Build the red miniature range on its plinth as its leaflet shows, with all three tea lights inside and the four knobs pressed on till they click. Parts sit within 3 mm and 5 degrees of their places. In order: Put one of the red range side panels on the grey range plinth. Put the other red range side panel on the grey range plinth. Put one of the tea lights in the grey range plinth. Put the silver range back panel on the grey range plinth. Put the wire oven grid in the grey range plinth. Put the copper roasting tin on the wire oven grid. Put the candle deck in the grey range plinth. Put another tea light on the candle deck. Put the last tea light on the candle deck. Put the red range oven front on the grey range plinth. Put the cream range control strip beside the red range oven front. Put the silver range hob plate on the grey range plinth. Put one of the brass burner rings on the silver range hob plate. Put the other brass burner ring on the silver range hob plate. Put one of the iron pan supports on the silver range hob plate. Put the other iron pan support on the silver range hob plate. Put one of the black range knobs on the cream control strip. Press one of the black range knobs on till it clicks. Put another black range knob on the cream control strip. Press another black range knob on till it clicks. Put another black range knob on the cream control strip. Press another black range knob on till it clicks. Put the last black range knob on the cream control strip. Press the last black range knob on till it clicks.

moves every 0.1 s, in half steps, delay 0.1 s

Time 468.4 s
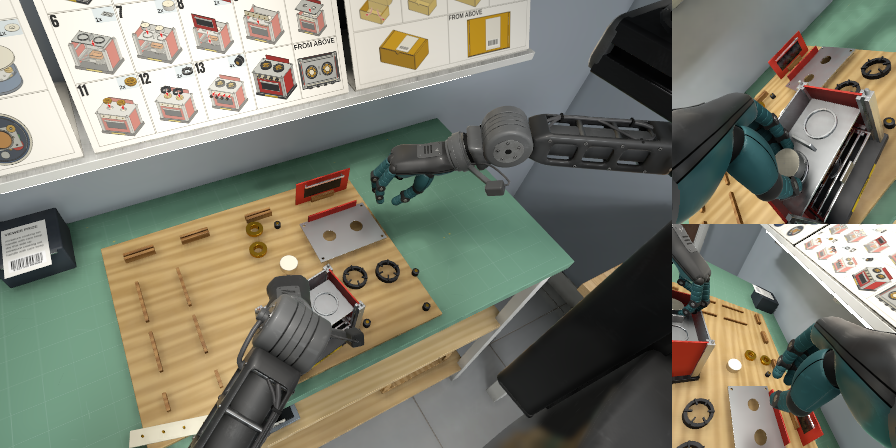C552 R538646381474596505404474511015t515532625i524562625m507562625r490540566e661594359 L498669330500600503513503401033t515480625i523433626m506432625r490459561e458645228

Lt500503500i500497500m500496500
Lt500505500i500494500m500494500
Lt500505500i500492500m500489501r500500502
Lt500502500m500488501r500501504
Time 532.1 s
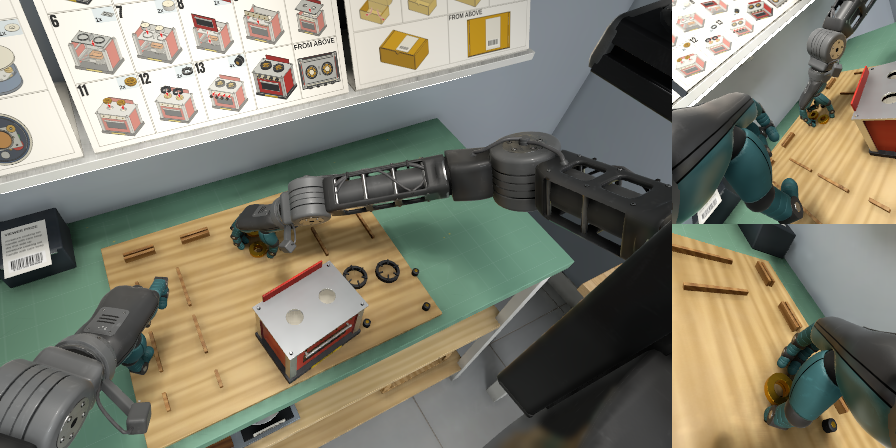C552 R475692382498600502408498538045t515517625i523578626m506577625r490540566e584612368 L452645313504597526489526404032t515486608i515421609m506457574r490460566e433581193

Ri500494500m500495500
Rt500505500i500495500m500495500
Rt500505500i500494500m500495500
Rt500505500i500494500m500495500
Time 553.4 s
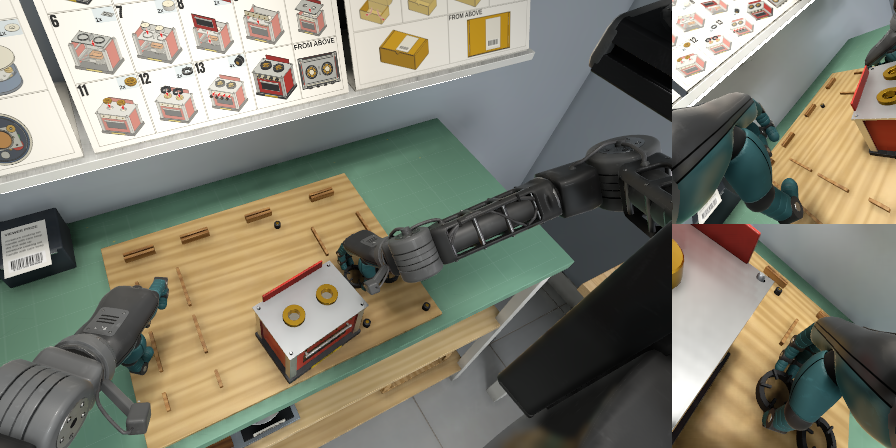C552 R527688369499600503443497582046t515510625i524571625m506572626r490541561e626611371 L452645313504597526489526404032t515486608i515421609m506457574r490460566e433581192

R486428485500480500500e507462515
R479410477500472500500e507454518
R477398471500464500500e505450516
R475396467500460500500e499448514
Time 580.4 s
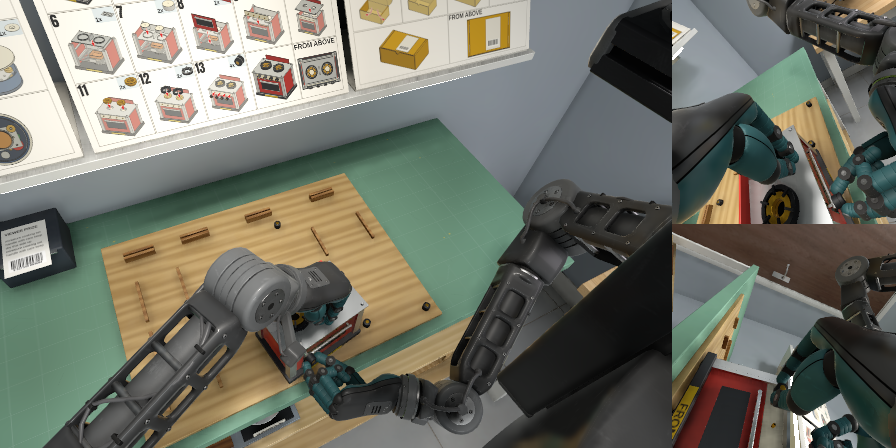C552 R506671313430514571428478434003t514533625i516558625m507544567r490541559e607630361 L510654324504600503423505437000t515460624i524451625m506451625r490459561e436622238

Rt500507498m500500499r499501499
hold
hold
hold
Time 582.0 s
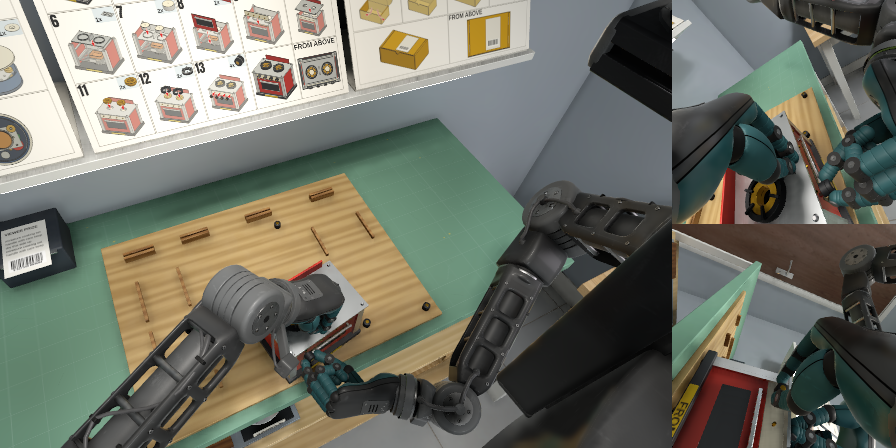C552 R506672313433516572426479436003t514533625i516558625m507544566r489542558e607631361 L508663324504600503423505437000t516459624i524451625m506451625r490458559e437624235

L504530498
hold
Lt499494498
Li500501499m499502499
hold
Lt499494498
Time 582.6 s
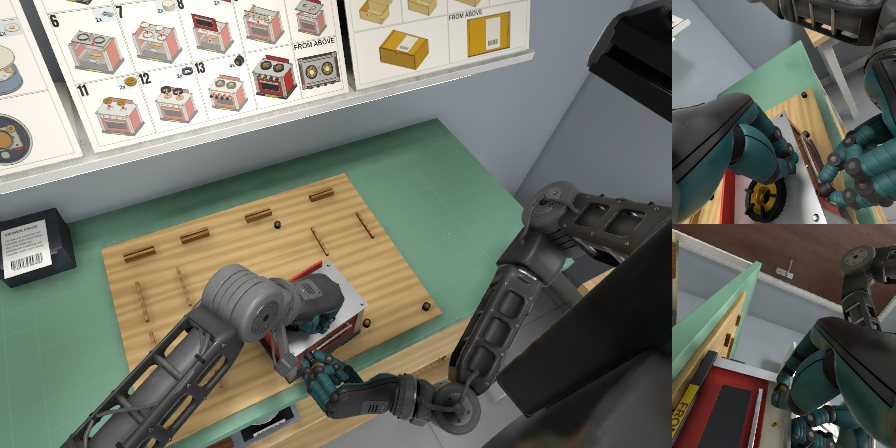C552 R506672313433516572426479436003t514533625i516558625m507544566r489542558e607631361 L508663324504600503423505437000t516459624i524452625m506451625r490458558e437624235

hold
R504498501 Lt499495498
Li500500499
R504500501t502507499i501493498 Lt499495498
Li500499500m500502499
Lt499495498
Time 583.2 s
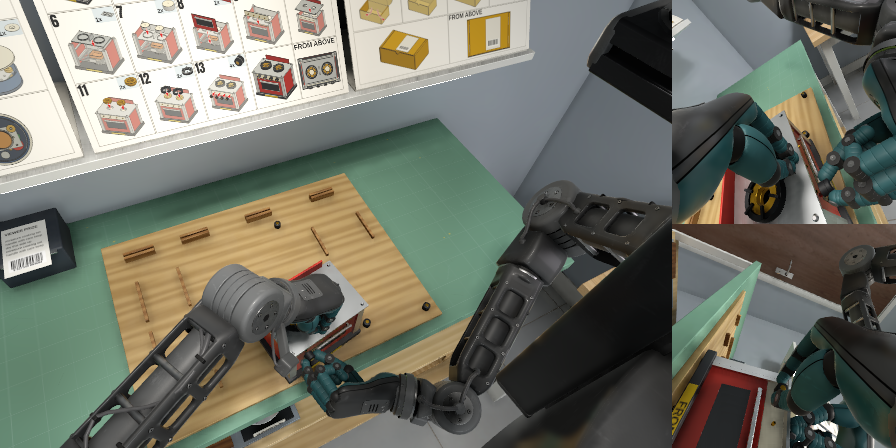C552 R506671313433516572426479436003t514533625i516557625m507544566r489542558e607631361 L508663324504600503423505437000t516459623i524452625m506451625r490458558e437624235

hold
R502500501498502499500
R500500503497502498500 Li501499500
R499500504
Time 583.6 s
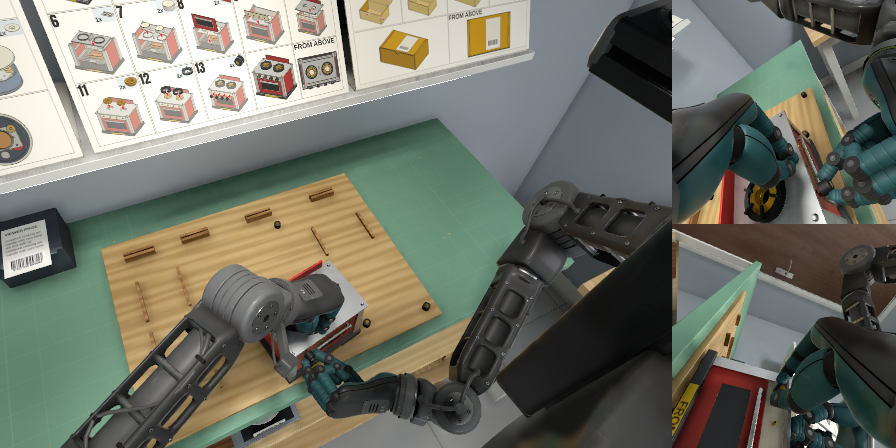C552 R506671313434517573425479437003t514533625i516557625m507544566r489542558e607631361 L508663324504600503423505437000t516460623i523452625m506452624r490458558e437624235

R501500506 Li500500499
R501502506 Lt499494499
hold
R503498502 Lt500494499
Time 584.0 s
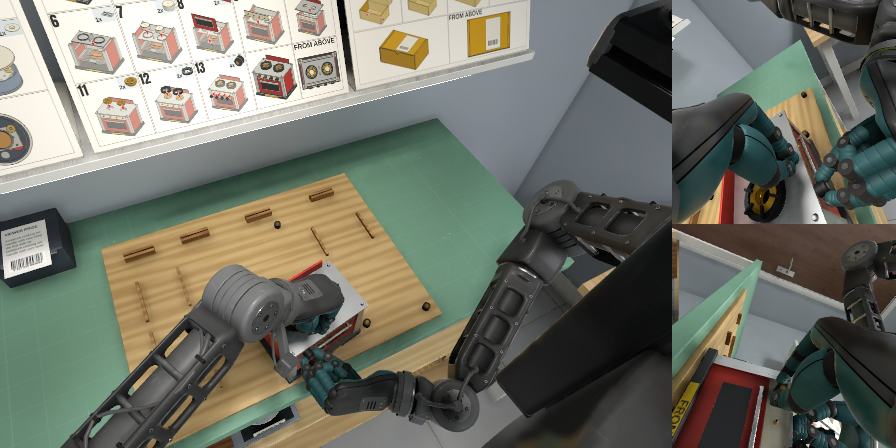C552 R505672314434518573425479437003t514533625i516557625m507544566r489542558e607631361 L508663324504600503423505437000t516460623i524452625m506452624r490458558e437624235

Lt500493499
R500498500 Li499501499
hold
R500502500
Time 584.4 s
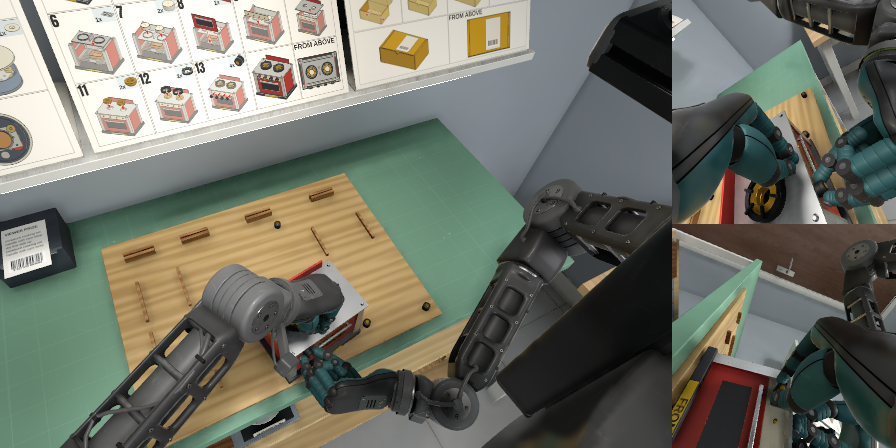C552 R505671314434518573425479437003t514533625i516557625m507544566r489542558e607631361 L508663324504600503423505437000t516459624i523452625m506451625r490458558e437624235

R502502504
R501502506 Li500501499
Lt500494498
R502500501 Li500500499
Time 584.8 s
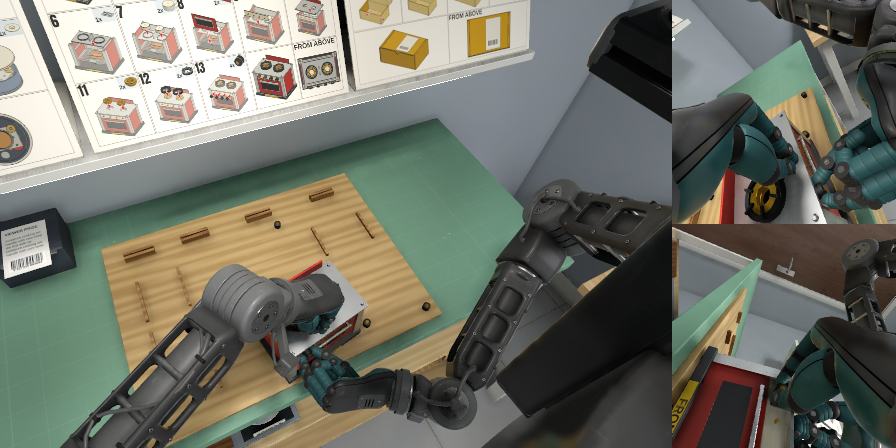C552 R505671315434518573425478437003t514533625i516557625m507544566r489542558e607630361 L508663324504600503423505437000t516459624i523452625m506451625r490458558e437624235

hold
hold
Rt500504499i500497499 Lt499495498
Rt500501500i500500501
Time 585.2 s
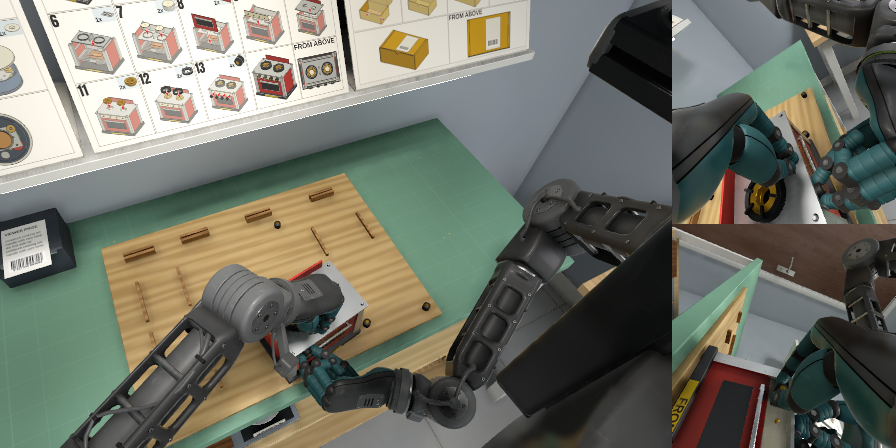C552 R505671315434518573425479437003t514533625i516557625m507544566r489542558e607630361 L508663324504600503423505437000t516459623i523452625m506451625r490458558e437624235

Rt500498500i500502500 Li500499500
Rt500496500i500504500
Rt500494499i499508499m500500502r500499502 Li501499500
Rt501496499i499509500r500499504
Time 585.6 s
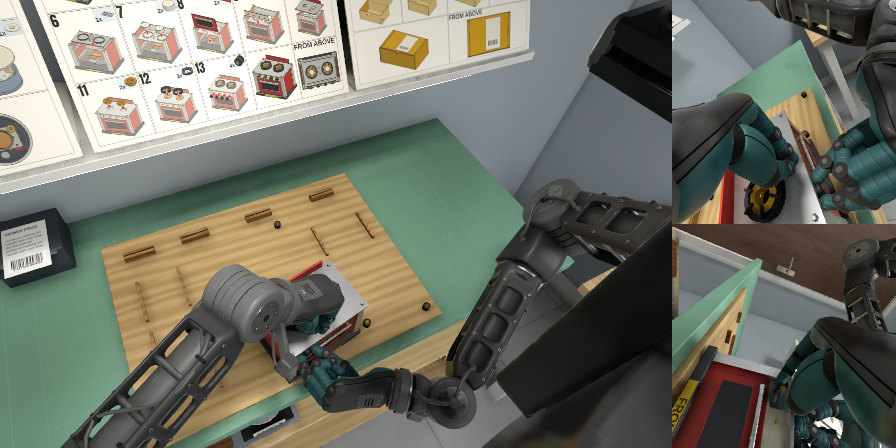C552 R505671315434518573425479437007t514529625i516559625m507544566r489542559e607630361 L508663324504600503423505437000t515459623i523452625m506452624r490458558e437624235

Rt501499499i499510500m500500502r500499505 Lt499495499
Ri498509501m500500502r500499505
R503500502t500501500i498506501m500500502 Li500498500
R505502504t500501500m500500502 Lt499496498
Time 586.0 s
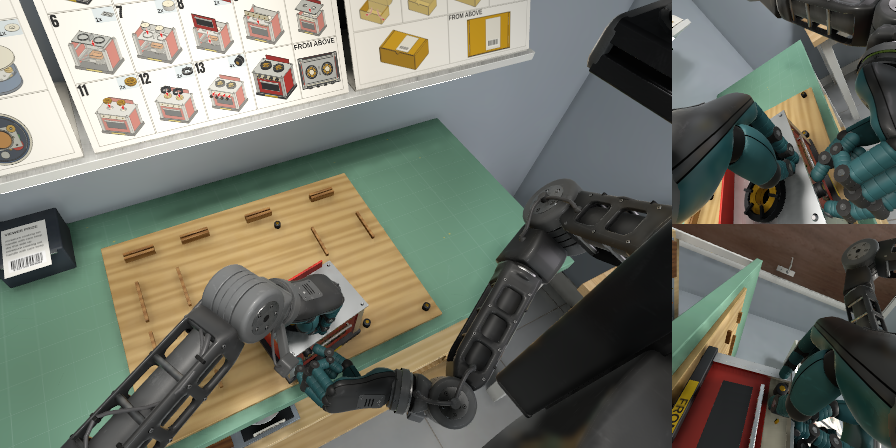C552 R505671315434518573425479437013t515527624i515567625m507544569r490540565e607630361 L508663324504600503423505437000t515459623i524452625m506452624r490458558e437624235

R504502505m499500502
Ri500501500m499500502
R506500499i500499500m500500502 Lt499495499
R511500491m500500502e497502498 Li500499500
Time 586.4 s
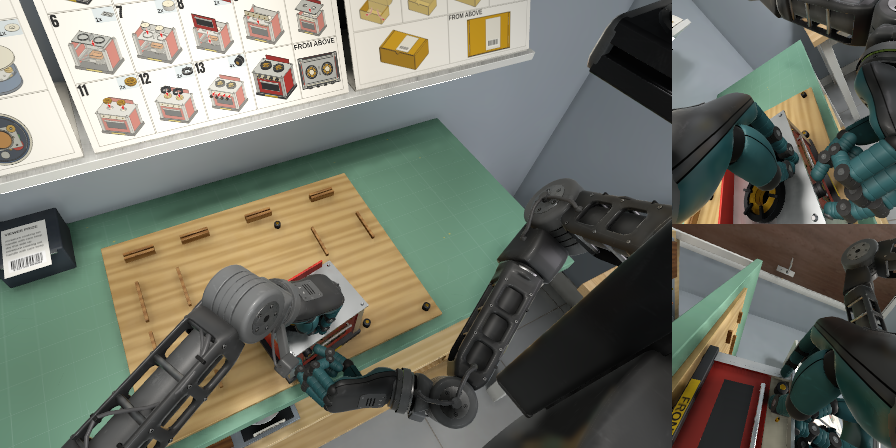C552 R505672315433518573425478437014t515528624i515570625m506544572r490540565e607630361 L508663324504600503423505437000t515460622i523452625m506452624r490458558e437624235

R517500483i500497500m500500502 Lt499494500
R519500477i500496500m500500502 Li500500499
R513502479507500500500 Lt500494499
R497500483522500504500i500498500
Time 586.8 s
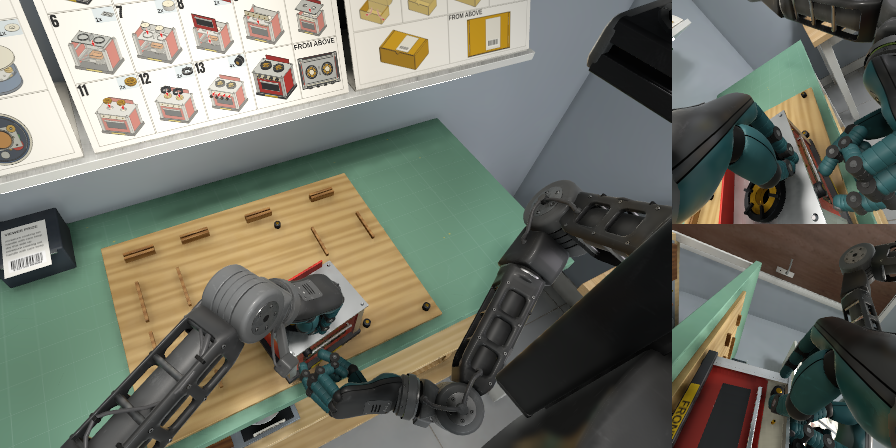C552 R508671312434517573425479437012t515528624i515567626m506543574r490540565e607632360 L508663324504600503423505437000t515459623i523452625m506452624r490458558e437624235

R483500485534500505500
R482500484536500504500 Lt500494499
R485502489528500503500e471508489 Lt500493499i499501499
R491502499
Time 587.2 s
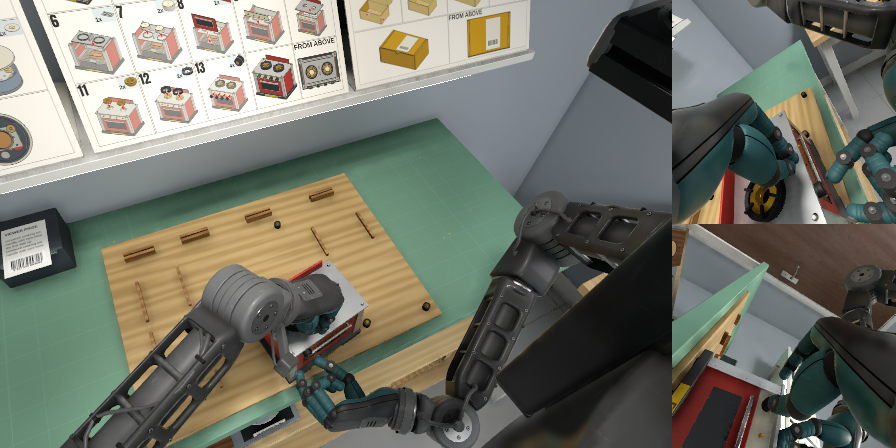C552 R505671309434499575426491434012t515528624i515566626m506543574r490540565e602635357 L508663324504600503423505437000t516459623i524452625m506452624r490458558e437624235

R496500505504500501500
Lt500494498i500501499
Li500501499
Lt499495498i500500499
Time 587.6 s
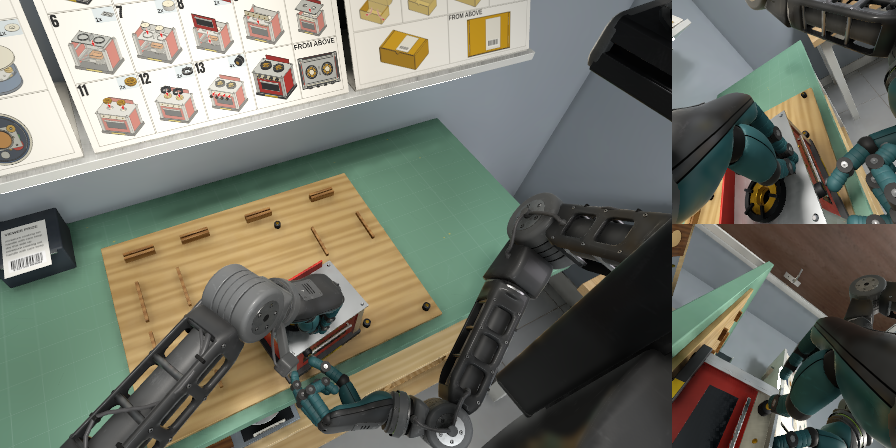C552 R504671309434496575426493433012t515528624i515566626m506543574r490540565e601634357 L508663324504600503423505437000t516459624i523452625m506451625r490458558e437624235

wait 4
Lt499495498i501499500
R503502500 Lt499496498i501499500
hold
Lt499495499
hold
Lt499494499i500500499
hold
R503498502 Lt500494499i499500499
R500496503
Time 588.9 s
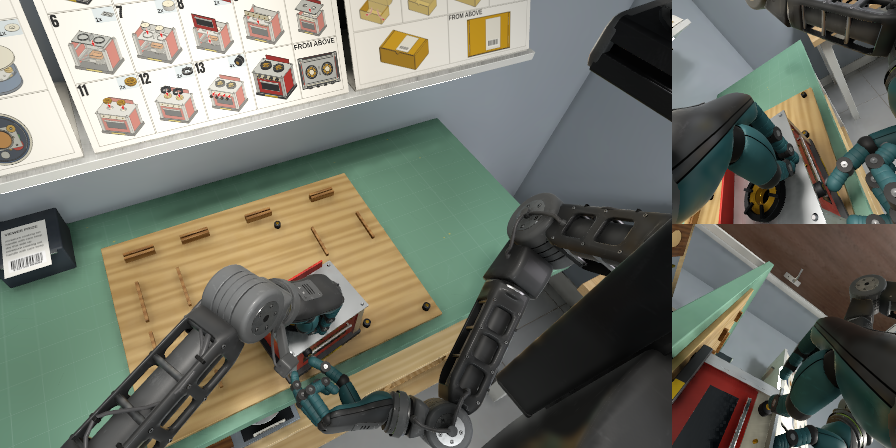C552 R503671309434496575426493433012t515528624i515566626m506543574r490540565e601634357 L508663324504600503423505437000t516459623i524452625m506452624r490458558e437624235

R496496509
R493498512 Lt500493499i499501499
R491498516
R487498521
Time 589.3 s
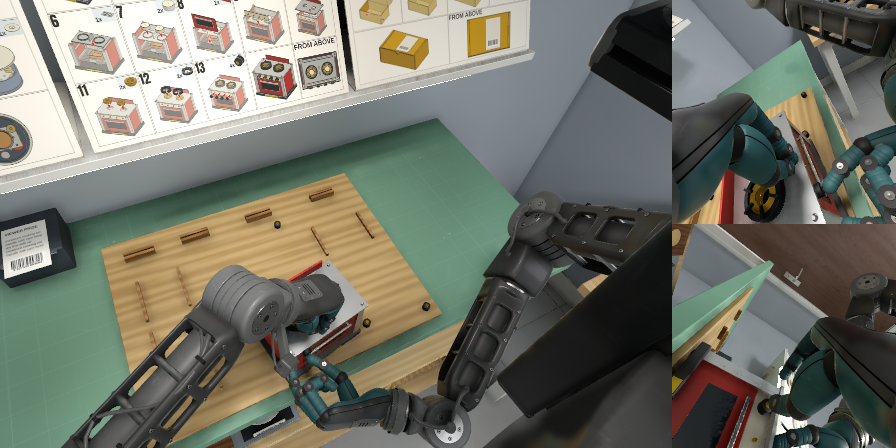C552 R503670310433496575426493433011t515529624i515566626m506543574r490540565e601634357 L508663324504600503423505437000t515459623i523452625m506451625r490458558e437624235

R487498521
hold
R489496519
Rt502499501 Li500501499
Lt501494498
hold
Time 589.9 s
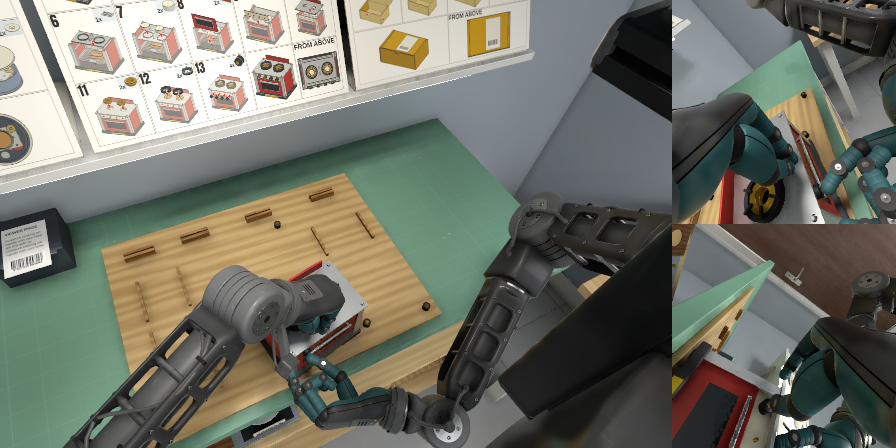C552 R503670310434497575425493434010t514529624i515566626m506543574r490540565e601634357 L508663324504600503423505437000t514459623i523452625m506451625r490458558e437624235

Rt502498501 Li500500499m500501499
R490500520
R492502521
Rt503498502 Lt500495499i501500500
Rt504497502
hold
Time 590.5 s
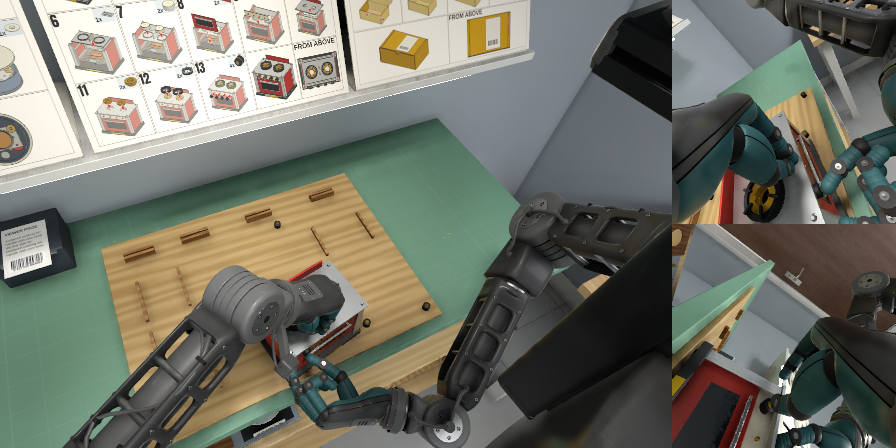C552 R503670310434497575425493434009t513530624i515566626m506543574r490540565e601634357 L508663324504600503423505437000t514459623i524452625m506451624r490458558e437624235

Rt505496501 Li500499500
Rt505496501
Rt506495501
R490498520 Lt500496498
R495498511t506495501
R500500503t506495501 Lm499501500
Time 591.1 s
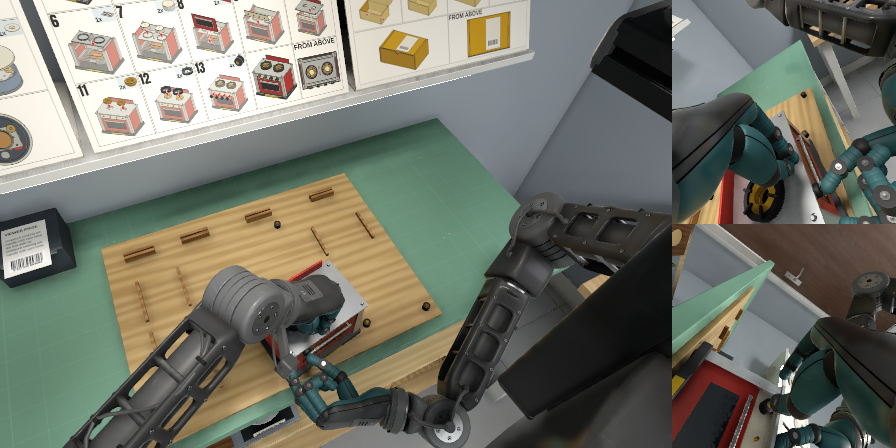C552 R503670310434496575425493434010t514529624i515566626m506543574r490540565e601634357 L508663324504600503423505437000t515459622i524452625m506451624r490458558e437624235

R506500495t506495501e497500500 Lt500495499
R514502491498498499500 Lm500501500
R520502493485498497500t499500500 Lt500494499i500500499
R525504503471500496500t496503500
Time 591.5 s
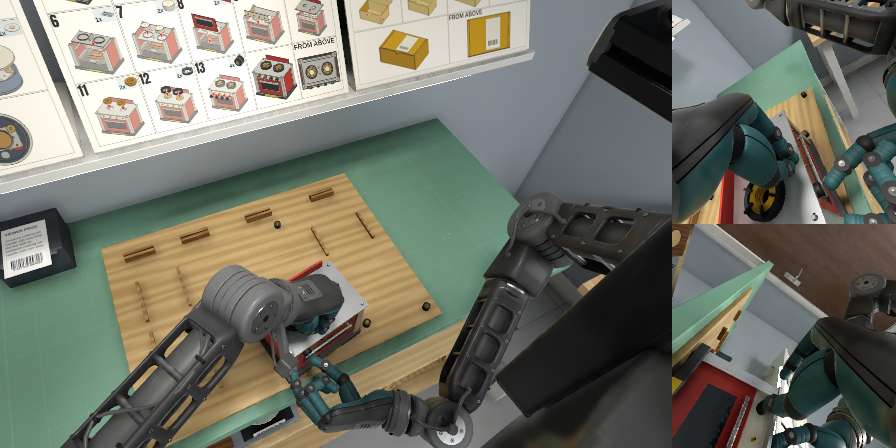C552 R505670309433499575426491434014t520525625i515566626m506543574r490540565e602634357 L508663324504600503423505437000t515459622i524452625m506451624r490458558e437624235

R526504512465500497500t496503499
R523504517468500496500 Lt500494499m500501499
R509502519478500496500e514484515 Lt500493499i499501499m500502499
R496500519t499500500e499486512
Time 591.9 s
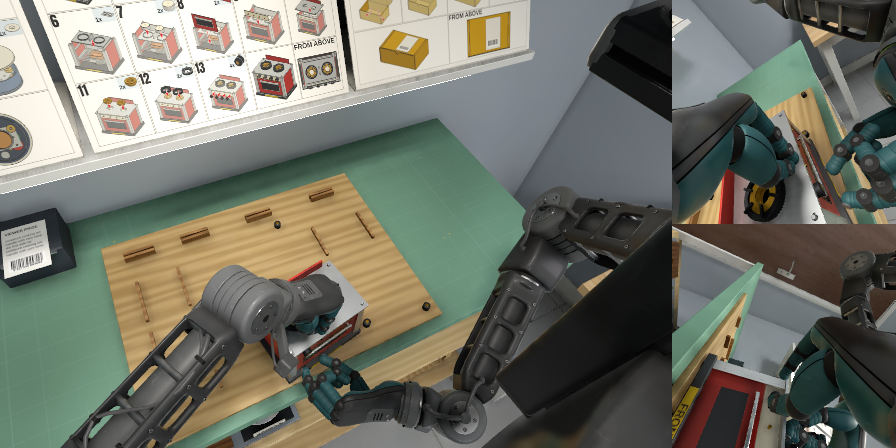C552 R508672312434517573425479437011t516528624i515566626m506543574r490540565e608632360 L508663324504600503423505437000t515459623i524452625m506451624r490458558e437624235

R487500521
R487500521
R491500513
R498500503
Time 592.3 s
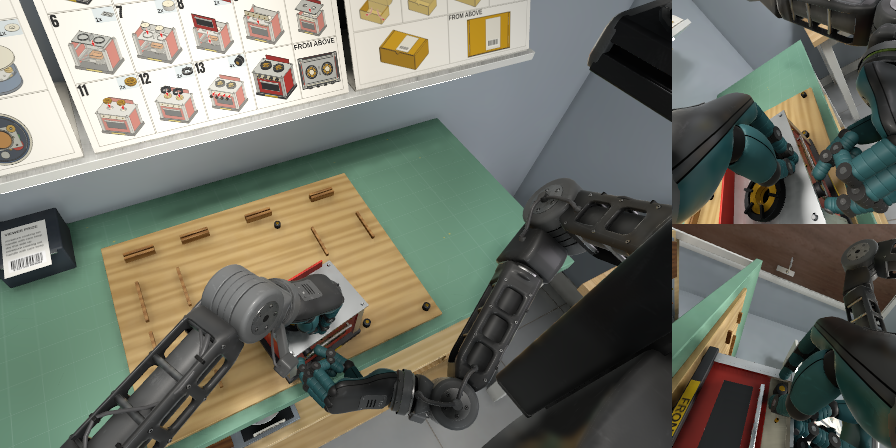C552 R505671315434518573425478437011t515528624i515565625m506543574r490540565e607630361 L508663324504600503423505437000t515459623i523452625m506451624r490458558e437624235

hold
Rt500505500i501495500
R502502501 Lt500494498i500501499m500502499
Rt500505500i501495500
Rt500505500i500494500 Lt500495498i500500499
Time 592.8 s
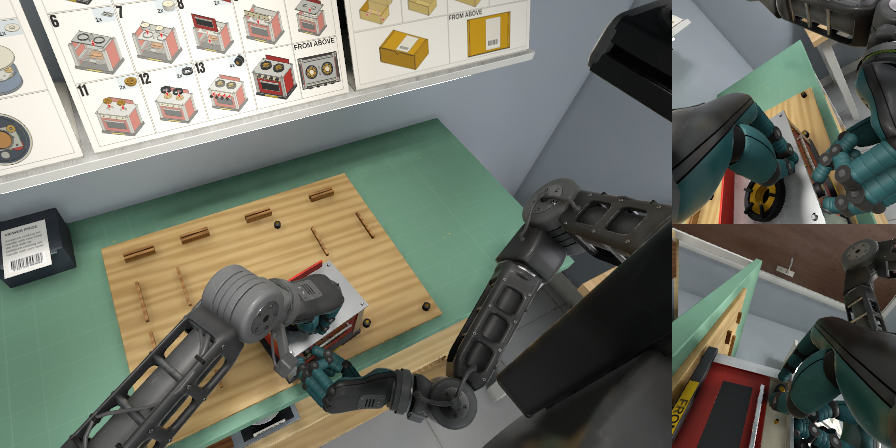C552 R505672315434518573425478437005t515532624i516561626m506543574r490540565e607630361 L508663324504600503423505437000t515458623i523452625m506451625r490458558e437624235

Rt500500499i500495500
Rt500499500
Rt501506499i501495498m500500499 Lt500495499
Rt501509498i501495498m500500497r500500497
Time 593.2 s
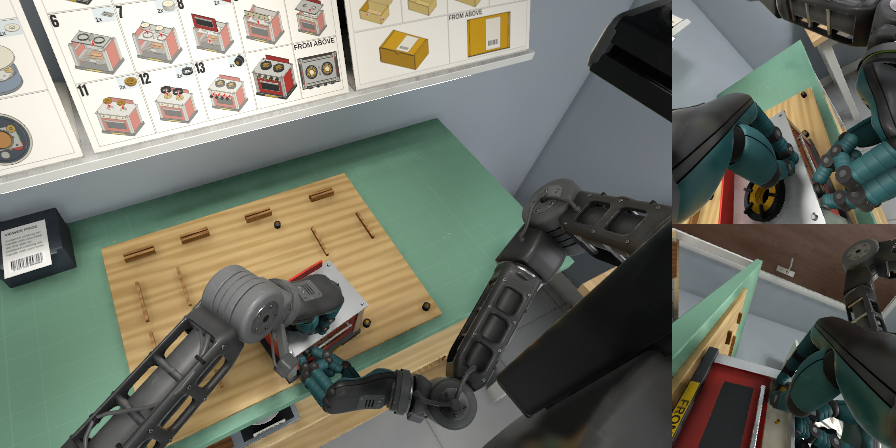C552 R505672315434518573425478437004t515531625i516557626m506543574r490540565e607630361 L508663324504600503423505437000t515459623i523452625m506451624r490458558e437624235

Rt501509498i501495498 Lt500494499
R505500496i501494498m500500497r501500497 Li500501499
R506500495t500506498i501495498m500500497r501500497 Lt500493499i499501499
R506500495t500505499m500500497r500501498
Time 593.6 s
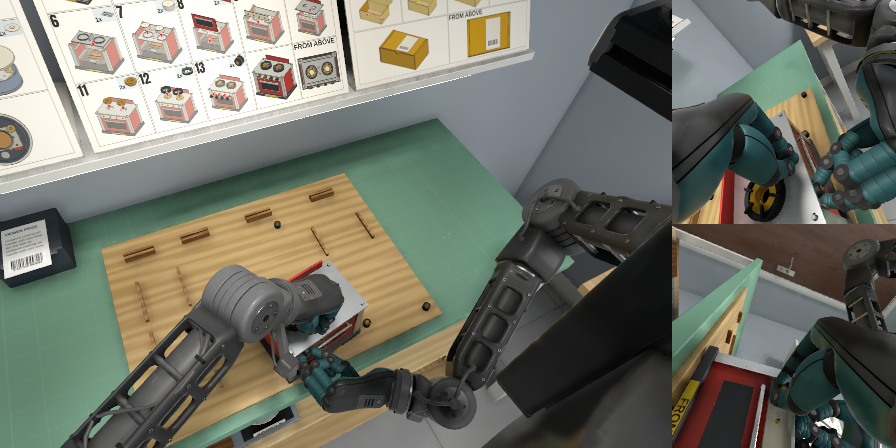C552 R505672315434517573425479437002t515534624i516558626m506544571r490540562e607630361 L508663324504600503423505437000t516459623i524452625m506451624r490458558e437624235

Ri500495499
hold
hold
Rt500504499i500497499
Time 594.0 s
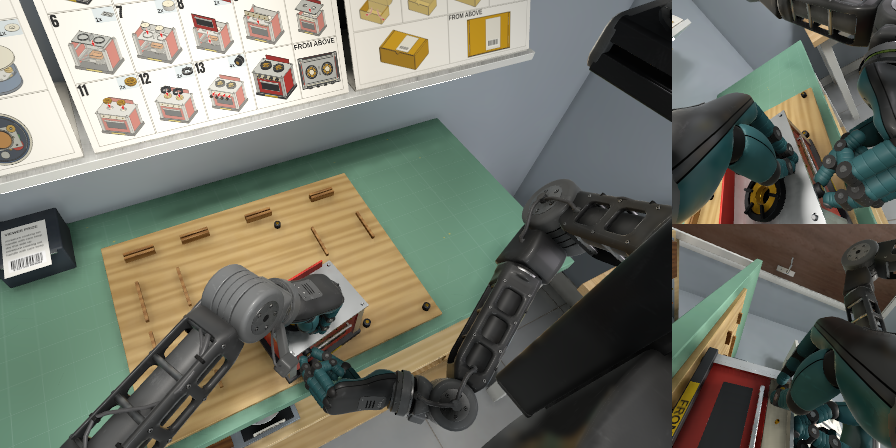C552 R505672314434518573425479437002t515534625i516557626m507544568r490541560e607630361 L508663324504600503423505437000t515459624i523452625m506451625r490458558e437624235

Rt500501500i500499500 Lt500494498i500501499
Rt500499500i500501500 Lt500495498
Rt500497500i500503500 Li500500499
Rt500495500i499505500
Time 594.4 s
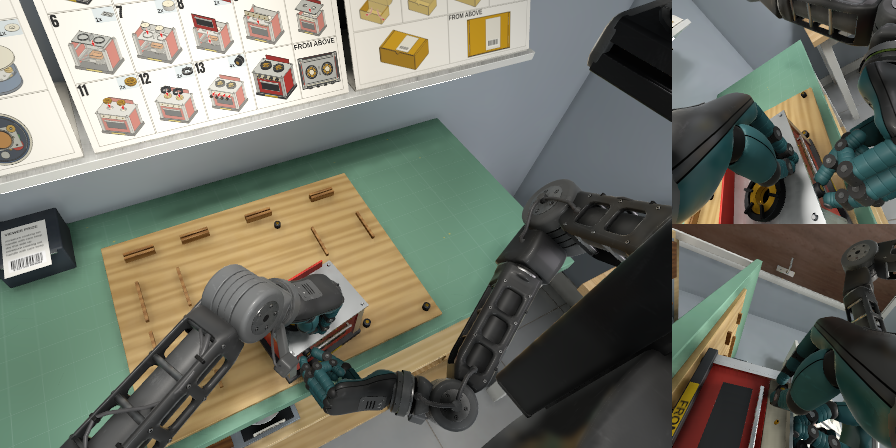C552 R505671314434518573425478437004t515532625i516558626m507544568r490541560e607631361 L508663324504600503423505437000t515459623i523452625m506451625r490458558e437624235

Ri499506500m500500502r500499503
Rt500498500r500499504 Lt499495498
Rm500500502r500500504 Lt499496498i501499499
Rm500500502 Lt499495499
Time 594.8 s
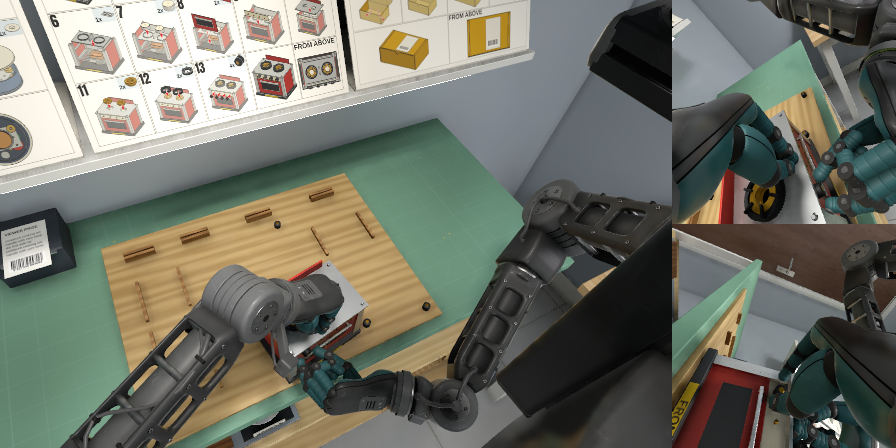C552 R505671314434518573425478437010t515529625i515564626m507544570r490540564e607631361 L508663324504600503423505437000t515459622i523452625m506451624r490458558e437624235

Rm500500502 Li500500499
Rt500501500m500500502r500500501 Lt500494499
Rm500500502
Lt500494499
Li499501499
hold
R507502498 Lt500494499
R515502483
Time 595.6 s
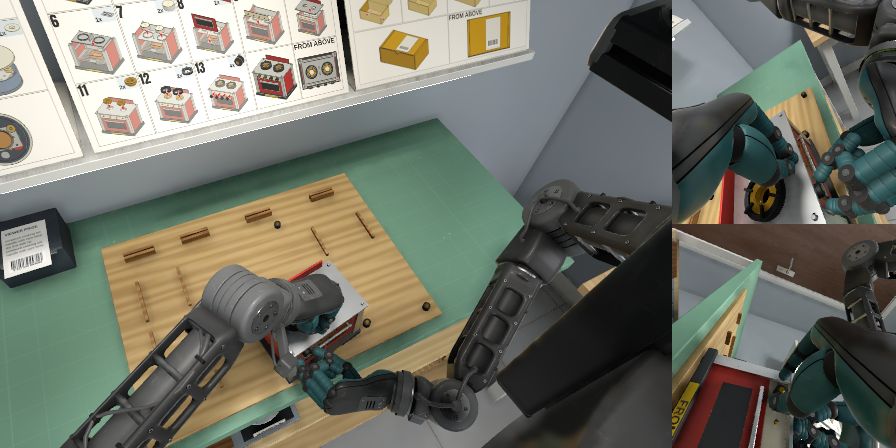C552 R505672314434517573425479437009t515530625i515564626m507543574r490541566e607631361 L508663324504600503423505437000t515459623i523452625m506451624r490458558e437624235

R516502467497502498500t500498500i500502500 Li500501499
R491506459488506496500e474528474
R457512461478512493500e453536463
R438516467470514493500e447536457 Lt500495498i500500499
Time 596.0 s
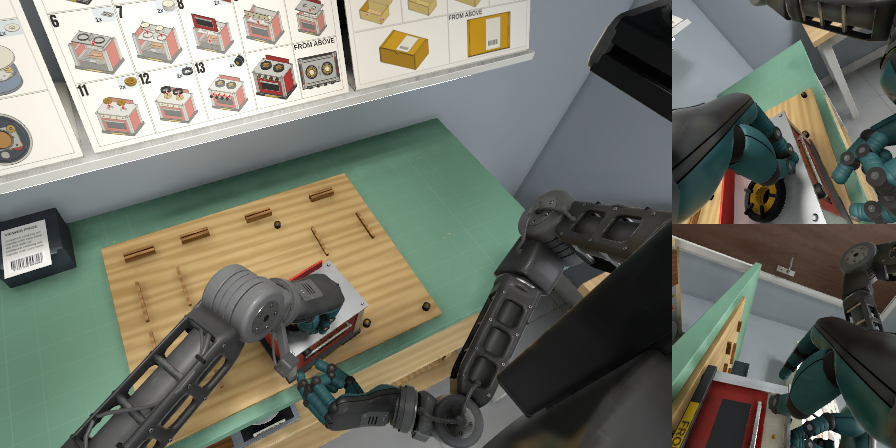C552 R503673307437525574422476442012t515528625i515566626m507544574r490541566e602636356 L508663324504600503423505437000t516459623i523452625m506451624r490458558e437624235

R445518477467516491500e461530459
R474514496465516490500e486518475 Lt499496498
R505510514465516490500e514508495
R541508532465516490500e544496515
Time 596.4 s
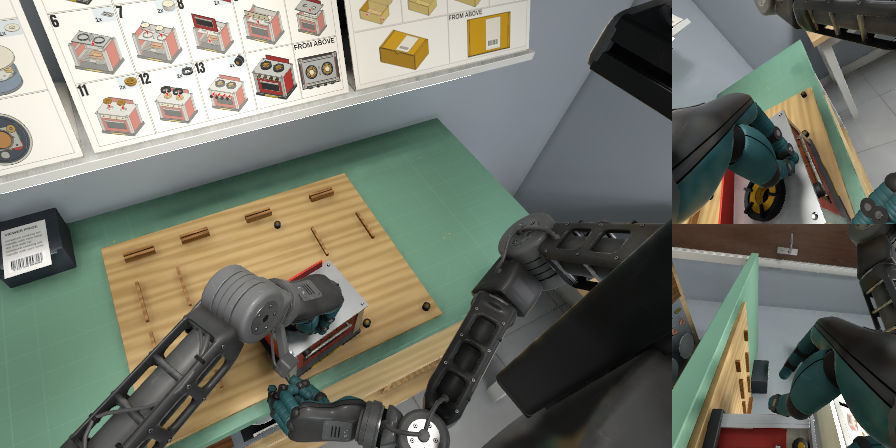C552 R496677305448546572415469458012t515528625i515566626m507544574r490541566e599640350 L508663324504600503423505437000t515459622i524452625m506452624r490458558e437624235

R561504545464516491500e566484526 Lt500495499
R575502553464516491500e581474532
R580502556465516490500e588466532 Lt500494499
R584502559467516491500e592458530
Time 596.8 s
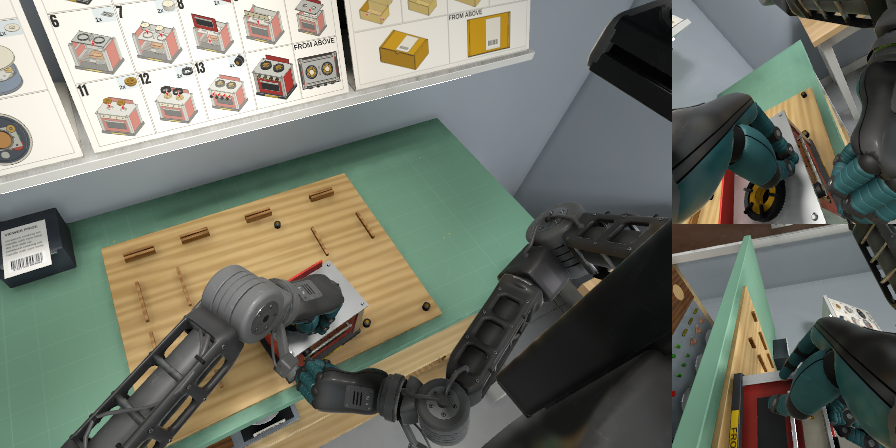C552 R510678315459567563409467477012t515528625i515566626m507544574r490541566e614635356 L508663324504600503423505437000t515459623i524452625m506451624r490458558e437624235

R584502559467516491500e594450527 Li499501499
R584504561467516491500e595444522 Lt500494499
R582504560465518490500e596438518
R584504559465518490500e596430511
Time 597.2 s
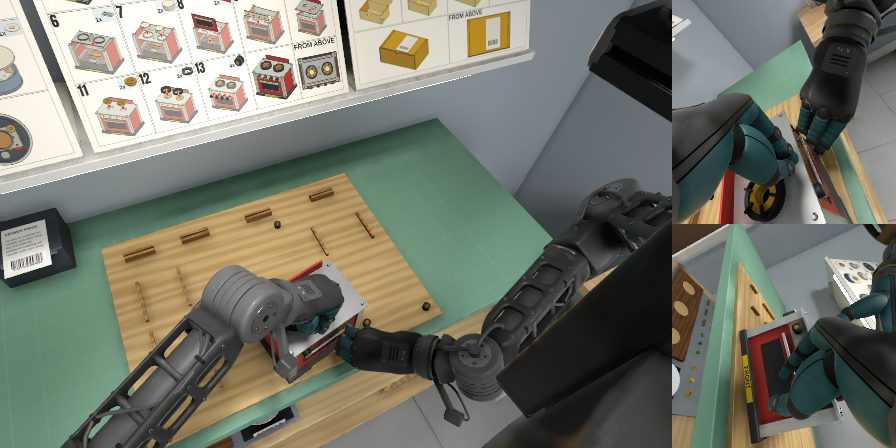C552 R527680327471582549405469495012t515528625i515566626m507544574r490541566e634624361 L508663324504600503423505437000t515459623i523452625m506451624r490458558e437624235

R584504559465516490500e594422504
R584504561467516491500e592418496
R584504561467516491500
R585504560465516490500 Li500501499
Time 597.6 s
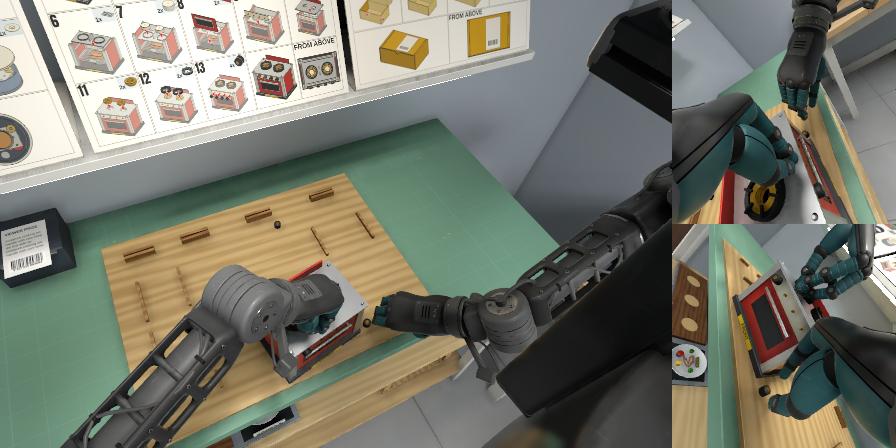C552 R544681338481593530404477513012t515528625i515566626m507544574r490541566e653608360 L508663324504600503423505437000t515459623i523452625m506451624r490458558e437624235

R582504560465516490500
R581506559467516491500 Li500500499
R574510554470516490500 Lt500495498
R553518539479512495500 Lt499495498
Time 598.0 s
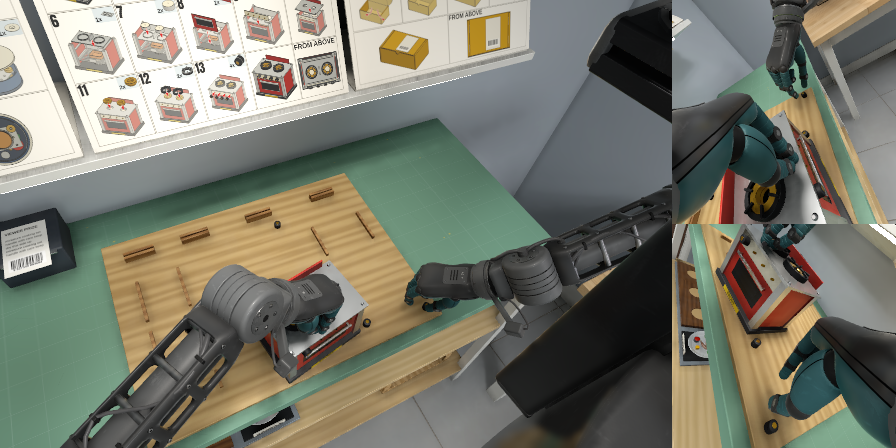C552 R561682349490599509405488528012t515528625i515566626m507544574r490541566e667592354 L508663324504600503423505437000t515459623i523452625m506451624r490458558e437624235

R526524522488506496500
R511520508 Lt499495499i501500500
hold
Lt500495499i500500499
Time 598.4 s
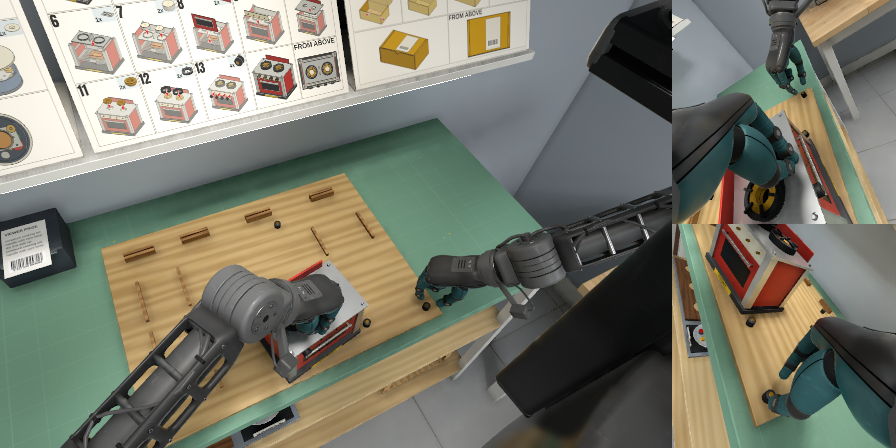C552 R564686352492600504405491531012t515528625i515566626m507544574r490541566e668591353 L508663324504600503423505437000t515459623i524452625m506451624r490458558e437624235

hold
Lt500494499
Li499501499
hold
Lt500494499
R503504500
R500514503
R498526503 Li500501499
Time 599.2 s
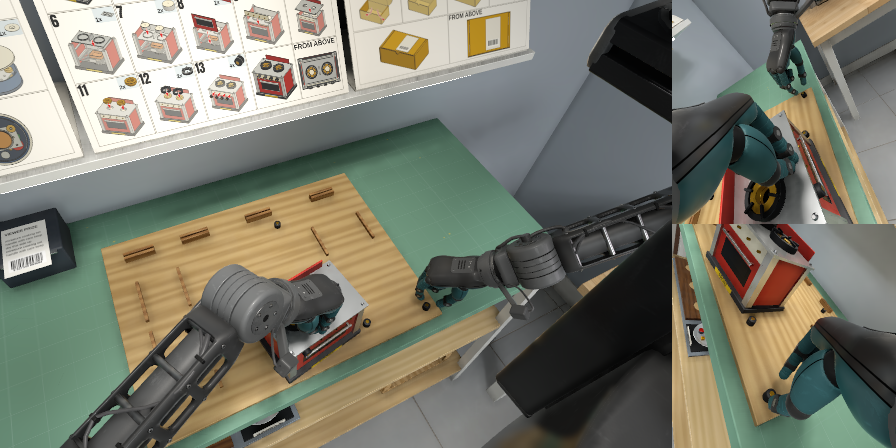C552 R564686352492600504405491531012t515528625i515566626m507544574r490541566e668592353 L508663324504600503423505437000t515458623i523451625m506451624r490458558e437624235

R498528503 Lt500495498
R500524500
R502520501 Lt499495498i500500499
R502518501
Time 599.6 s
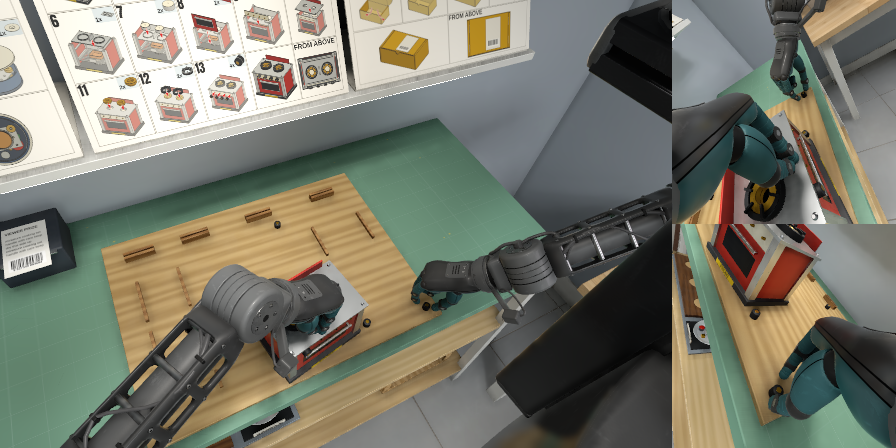C552 R563692352492600504405491531012t515528625i515566626m507544574r490541566e665595355 L508663324504600503423505437000t516459623i524452625m506451624r490458558e437624235

R503512502
Rt501507500i501493500
R504512501500500500500 Lt500494499
Ri500493500 Li499501499
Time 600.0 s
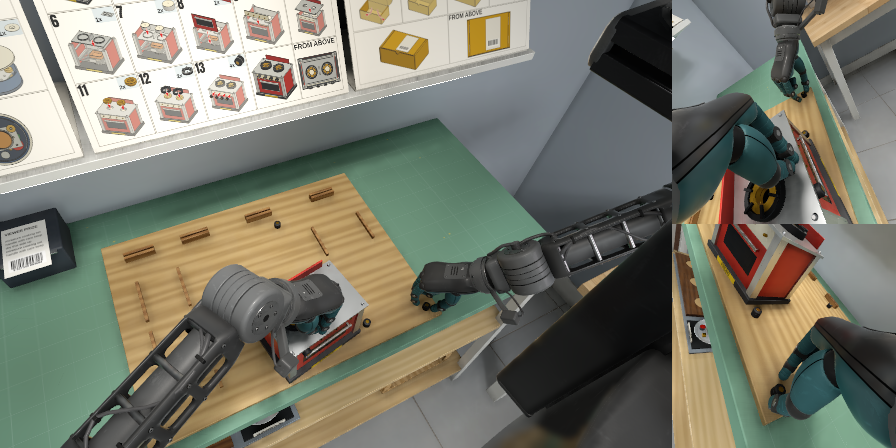C552 R563692352492600503405492531009t515529625i516561626m507544574r490541566e665595355 L508663324504600503423505437000t515459623i524452625m506451624r490458558e437624235

Rt500508499i500493499
Rt500509499i501493500 Lt500493499
Rt500507499
Rt501509498i501495498r500500499
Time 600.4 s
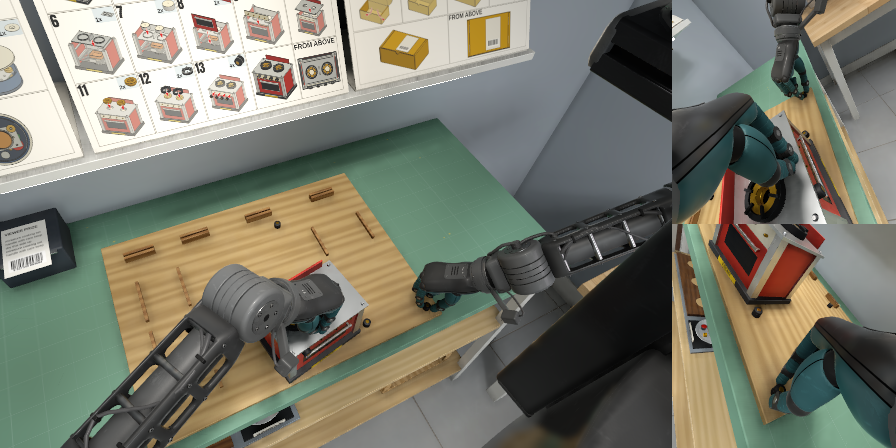C552 R563692352492600503405492531005t514529626i516556627m507544574r490541566e665595355 L508663324504600503423505437000t515459624i523452625m506451624r490458558e437624235

Rt501510497i501494497m500500497r500500497 Lt500494498i500501499
Rt501513497i501493497 Li500500499
Ri501492498m500500497r500500497 Lt500495498
Rm500500497r500500497
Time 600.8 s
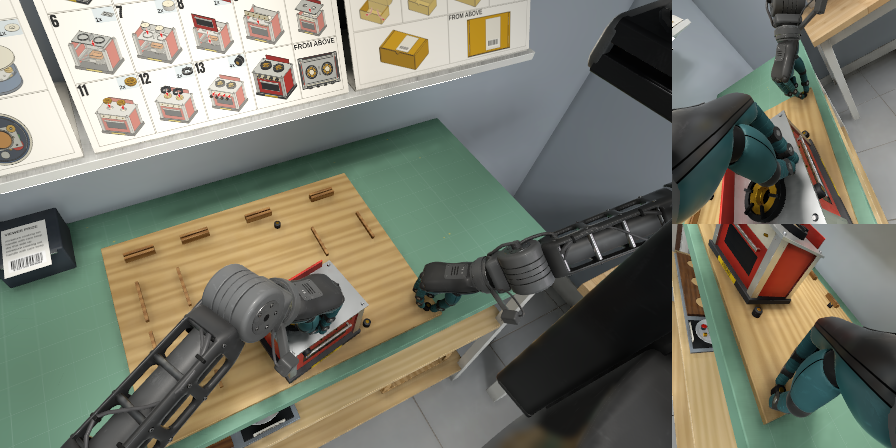C552 R563692352492600503405492531005t514530625i516555626m507544571r490541563e665595355 L508663324504600503423505437000t515459623i523452625m506451624r490458558e437624235

R502508504 Lt499495498
R502504504m500500497r500501498
R500498503 Li501499500
R502492501
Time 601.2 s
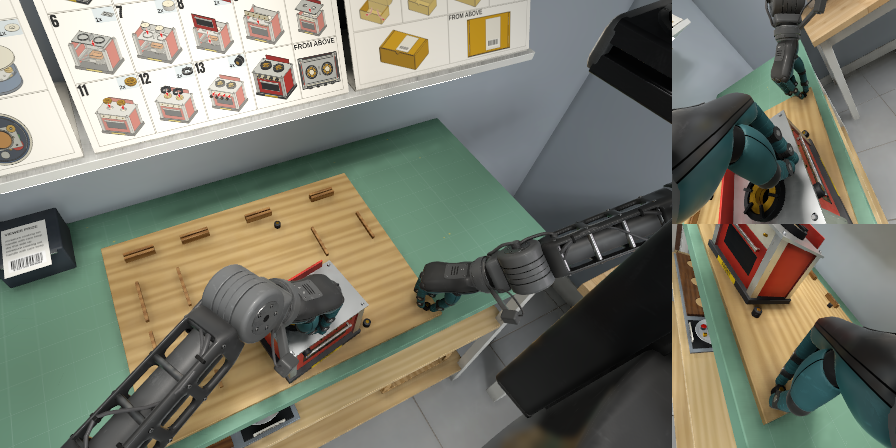C552 R563692352492600503405492531004t514531625i516556626m507544567r490542560e665595355 L508663324504600503423505437000t515459622i524452625m506452624r490458558e437624235

Rt501510498i501492498r500500499 Li500500499
R504496501t501509498i501493497 Lt500495499
Rm500500501r500500501 Lt500494499
hold
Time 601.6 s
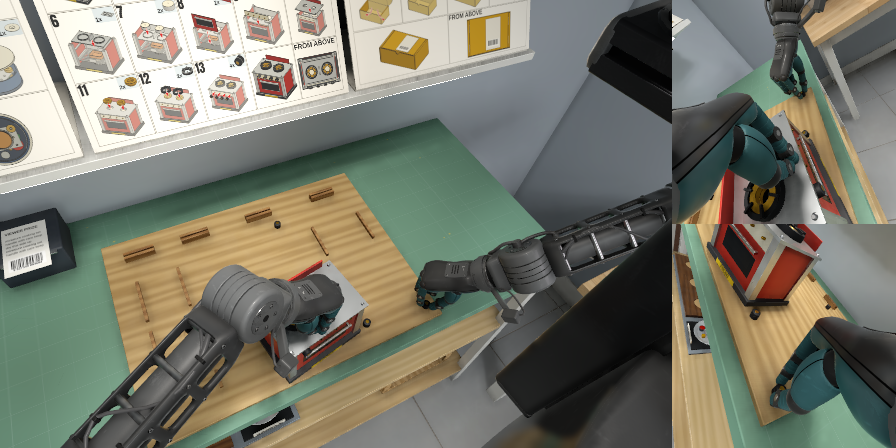C552 R563691352492600504405491531003t514532625i516556627m507544567r490542559e665595355 L508663324504600503423505437000t515459623i524452625m506452624r490458558e437624235

R503498500t501508498i501492498 Li499501499
R502484497503498500500 Lt500494499
R499472492507496500500
R489474485516494505500
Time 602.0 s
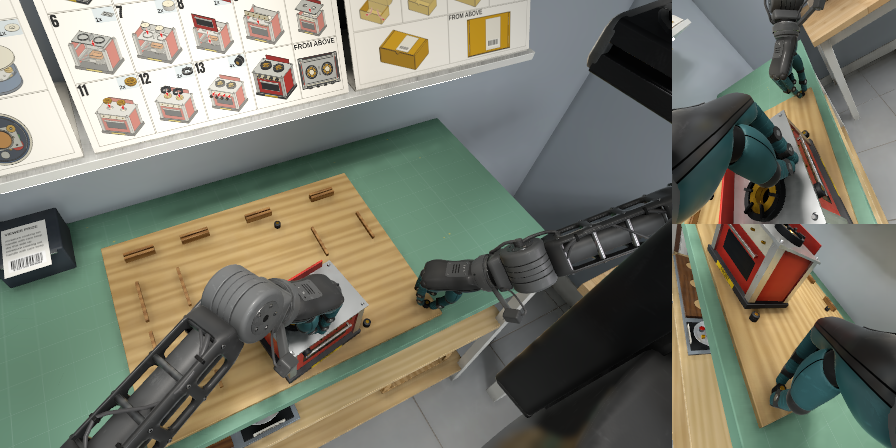C552 R562688352492599506405490529003t514532625i516557627m507544568r490542560e666594354 L508663324504600503423505437000t515459623i523452625m506451624r490458558e437624235

R479482475525490506500
R470488466531488508500e479528512
R464490464535486510500
R463490466536486512500 Li500501499
